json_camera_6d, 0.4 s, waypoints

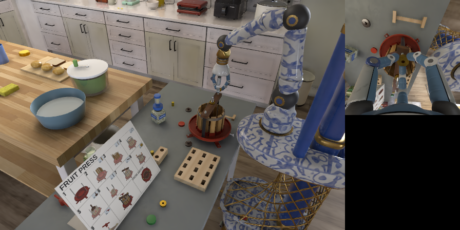R 251 -144 1315, 1 80 61, 66 45 -60, 22, tips 0 -17 146, 16 9 147, -18 10 146. Base. Camera 1703, -1 -79 -61
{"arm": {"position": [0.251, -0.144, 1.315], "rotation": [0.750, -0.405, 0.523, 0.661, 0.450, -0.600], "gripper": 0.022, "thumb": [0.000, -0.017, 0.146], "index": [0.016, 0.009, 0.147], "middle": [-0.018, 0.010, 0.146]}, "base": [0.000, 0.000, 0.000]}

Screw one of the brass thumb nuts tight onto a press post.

{"arm": {"position": [0.251, -0.137, 1.320], "rotation": [0.750, -0.406, 0.522, 0.661, 0.450, -0.600], "gripper": 0.007, "thumb": [0.000, -0.004, 0.140], "index": [-0.001, -0.001, 0.137], "middle": [-0.002, 0.002, 0.138]}, "base": [0.000, 0.000, 0.000]}
